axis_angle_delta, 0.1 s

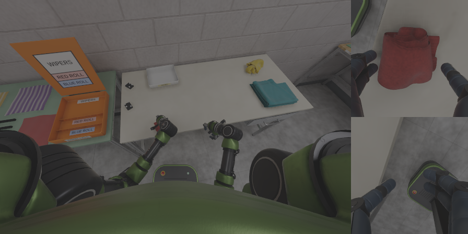R 382 -231 882, 14 2 -99, -75 -65 -12, 43, tips 0 -30 145, 12 29 147, -12 29 147. L 447 101 850, 22 13 -97, 82 51 26, 101, tips 0 60 146, 12 -58 147, -12 -58 147. Base. Head 0 62. Camera 96 0 1645, 47 0 -88, 0 -100 0

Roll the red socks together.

right position: 0.0 0.0 0.0; gripper: 4.2; thumb: 0.0 0.0 0.0; index: 0.0 -0.1 0.0; middle: 0.0 -0.1 -0.1
left position: 0.0 0.0 -1.8; rotation: -0.79 -0.41 0.45 0.1; gripper: 10.2; thumb: 0.0 0.0 0.0; index: 0.0 0.0 0.0; middle: 0.0 0.0 0.0
base: 0.0 0.0 0.0
